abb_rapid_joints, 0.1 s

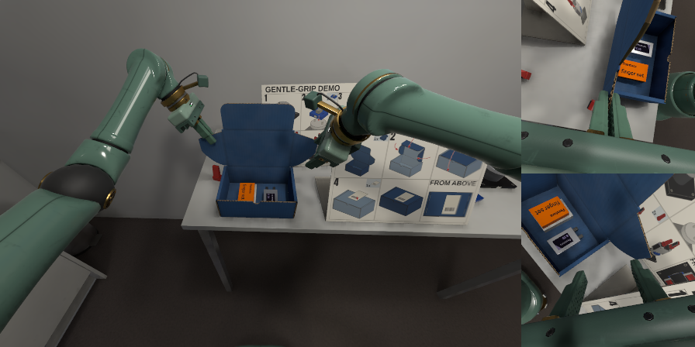R joints 90 44 -76 118 95 -97 33, 515 -137 215, 51 19 -84, 82 -39 41, 61. L joints 74 15 -29 58 118 -135 -13, 609 145 193, -1 -51 -86, -100 3 0, 4. Torso joints 352. Base. Head 0 45. Camera 143 0 512, 71 0 -70, 0 -100 0
T_ROB_R: MoveAbsJ [90.5,44.1,-75.8,118.2,94.8,-97.2,33.4], vmax, fine, tool0;
T_ROB_R: g_MoveTo 60.9;
T_ROB_L: MoveAbsJ [74.1,15.3,-28.7,58.3,117.6,-134.7,-13.1], vmax, fine, tool0;
T_ROB_L: g_MoveTo 3.6;
Set_torso [352.5];
Set_base [0.0,0.0,0.0];
Set_head [0.1,44.8];

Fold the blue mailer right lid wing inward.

T_ROB_L: MoveAbsJ [71.8,16.7,-28.1,63.3,116.5,-132.9,-11.7], vmax, fine, tool0;
T_ROB_L: g_MoveTo 0.5;
Set_base [0.0,0.1,0.0];
